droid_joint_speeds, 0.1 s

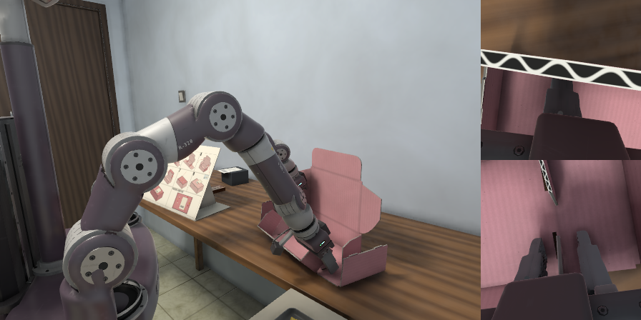R joints -8 25 28 93 -41 4 46, 567 -126 24, 52 3 -86, 6 -100 0, 36. L joints -9 42 9 71 -9 33 19, 648 115 86, 43 2 -90, 5 -100 0, 0. Torso joints 586. Base. Camera 135 -680 446, 33 92 -20, 94 -35 -3

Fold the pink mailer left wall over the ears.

[0.01, 0.66, -0.96, 0.16, 0.90, 0.11, -0.91, 0.62, 0.00, -0.01, 0.00, 0.01, 0.00, -0.01, 0.00, 1.00, 0.000, 0.000, 0.000, 0.00]
